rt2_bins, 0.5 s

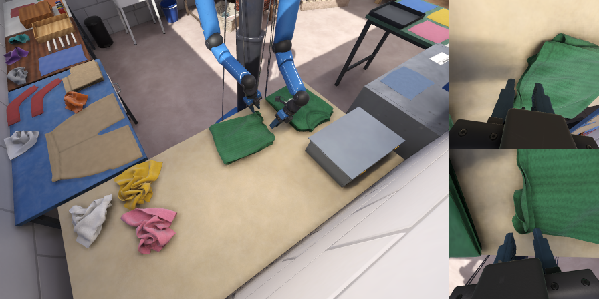R 297 142 868, -15 19 -97, 75 -62 -24, 30. L 383 275 858, 13 -42 -90, 77 -53 36, 30. Base. Camera 1145 269 1792, -48 -20 -85, -30 95 -6

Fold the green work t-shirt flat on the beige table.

0 147 106 154 112 120 86 185 152 115 158 155 137 82 183 128 128 128
